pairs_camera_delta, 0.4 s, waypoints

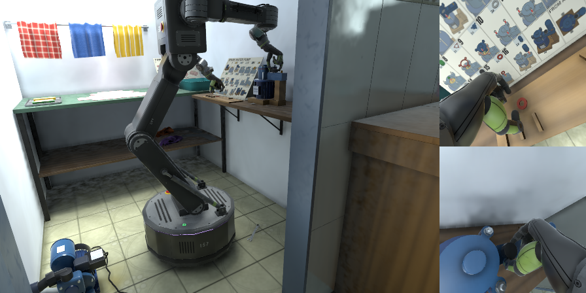R 313 -436 1493, 4 95 32, 98 2 -20, 20, tips 13 21 124, 15 69 125, 6 43 67, -9 40 59, -22 40 54. L -19 -380 1884, 2 95 32, -86 18 -48, 23, tips 16 -21 106, 17 -73 107, 6 -44 74, -10 -41 66, -21 -39 60. Base. Camera 1027, -3 -95 -32

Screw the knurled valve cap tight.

R: position x=+2 y=+0 z=-1 rotation rx=-2.3 ry=-46.6 rz=-15.1 grip=+7 thumb thumb_x=+2 thumb_y=-4 thumb_z=+0 index index_x=+0 index_y=+6 index_z=+0 middle middle_x=+0 middle_y=+0 middle_z=+6 ring ring_x=+0 ring_y=+0 ring_z=+3 little little_x=+1 little_y=-1 little_z=+3 | L: position x=+0 y=+0 z=-1 rotation rx=+0.1 ry=+0.0 rz=+0.0 thumb thumb_x=+0 thumb_y=+0 thumb_z=+0 index index_x=+0 index_y=+0 index_z=+0 middle middle_x=+0 middle_y=+0 middle_z=+0 ring ring_x=+0 ring_y=+0 ring_z=+0 little little_x=+0 little_y=+0 little_z=+0 | base forward=+0 left=+0 turn_left=+0.0
